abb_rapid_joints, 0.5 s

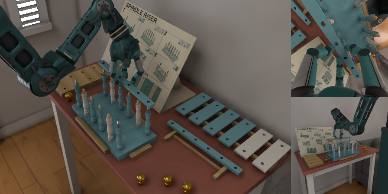R joints -17 16 110 -38 -105 -129, 470 51 167, 0 0 -100, -63 78 0, 30, tips 0 -23 153, 20 12 155, -20 12 151. Torso joints 714. Base. Camera 114 -722 763, 38 69 -62, 88 -48 1
MoveAbsJ [-17.2,16.1,110.2,-38.3,-104.9,-129.2], vmax, fine, tool0;
g_MoveTo 29.6;
Set_thumb [0.0,-22.9,153.1];
Set_index [20.2,11.6,154.5];
Set_middle [-20.1,11.6,151.4];
Set_torso [714.0];
Set_base [0.0,0.0,0.0];

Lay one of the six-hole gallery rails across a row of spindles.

MoveAbsJ [-17.6,16.8,108.4,-39.0,-105.2,-129.5], vmax, fine, tool0;
g_MoveTo 15.1;
Set_thumb [0.0,-21.0,152.5];
Set_index [13.8,8.0,152.7];
Set_middle [-17.9,10.1,150.6];
